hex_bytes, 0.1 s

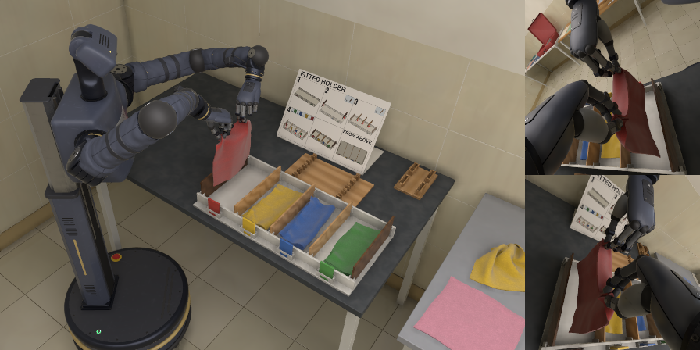R -119 1056 1411, 6 100 4, 84 -8 54, 0, tips 13 40 124, 23 54 124, 6 56 125, -10 43 56, -22 42 51. L -43 1056 1511, -2 100 -7, 29 7 95, 0, tips 18 -41 123, 23 -57 125, 6 -54 124, -10 -43 56, -22 -42 51. Base. Camera 1336, 2 66 75, 100 -2 0

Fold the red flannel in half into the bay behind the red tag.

81E7F8851800800800FFF80080080080080080080080080080080080080080080081781D847800800800FFF800800800800800800800800800800800800800800800800800800
